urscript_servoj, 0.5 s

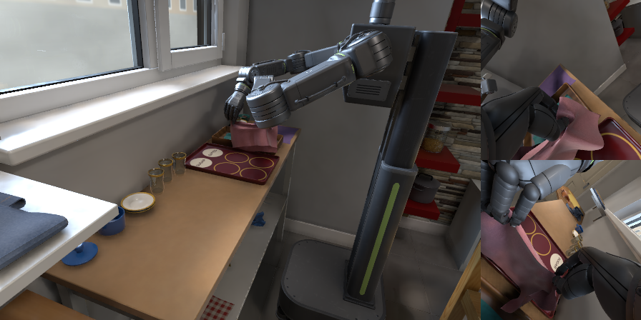R joints 70 27 -86 90 81 -47 -36, 525 15 143, 22 0 -98, 0 100 0, 0, tips 18 39 100, 19 48 106, 4 30 101, -11 39 102, -23 40 92. L joints 58 41 -81 121 -110 55 164, 375 15 143, 5 0 -100, 0 100 0, 0, tips 16 -38 100, 15 -49 105, 4 -37 105, -11 -38 103, -23 -39 92. Torso joints 773. Base. Camera 114 1102 514, 29 -86 -43, -94 -34 5
servoj([1.2166, 0.4791, -1.5005, 1.5691, 1.4218, -0.8162, -0.6208]) # right
rq_move(255) # right
set_thumb([0.018, 0.039, 0.100]) # right
set_index([0.019, 0.048, 0.106]) # right
set_middle([0.004, 0.030, 0.101]) # right
set_ring([-0.011, 0.039, 0.102]) # right
set_little([-0.023, 0.040, 0.092]) # right
servoj([1.0185, 0.7154, -1.4061, 2.1038, -1.9181, 0.9631, 2.8610]) # left
rq_move(255) # left
set_thumb([0.016, -0.038, 0.100]) # left
set_index([0.015, -0.049, 0.105]) # left
set_middle([0.004, -0.037, 0.105]) # left
set_ring([-0.011, -0.038, 0.103]) # left
set_little([-0.023, -0.039, 0.092]) # left
set_torso([0.773])
set_base([0.000, 0.000, 0.0000])

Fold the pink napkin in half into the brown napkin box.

servoj([1.1649, 0.4335, -1.4509, 1.3480, 1.5408, -0.7950, -0.8860]) # right
set_thumb([0.017, 0.060, 0.088]) # right
set_index([0.016, 0.025, 0.095]) # right
set_middle([0.005, 0.028, 0.100]) # right
set_little([-0.023, 0.041, 0.092]) # right
servoj([1.0151, 0.6033, -1.4039, 1.8813, -1.8640, 0.9347, 2.7352]) # left
set_thumb([0.017, -0.059, 0.088]) # left
set_index([0.017, -0.029, 0.096]) # left
set_middle([0.005, -0.028, 0.099]) # left
set_little([-0.023, -0.040, 0.092]) # left
